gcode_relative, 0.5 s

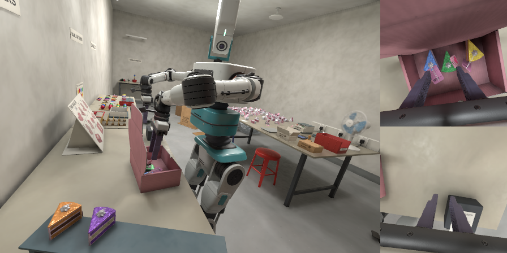R 350 -332 900, 0 0 -100, -4 -100 0, 29. L 375 70 863, 14 -1 -99, -3 -100 1, 62. Base. Camera 548 786 1236, -41 -86 -29, -91 39 13

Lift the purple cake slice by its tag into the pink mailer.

T2 G91 G1 X-9.2 Y72.7 Z3.3 A1.7 B-3.3 C10.5 S61.7
M100 (base) 0.4 -0.1 0.0
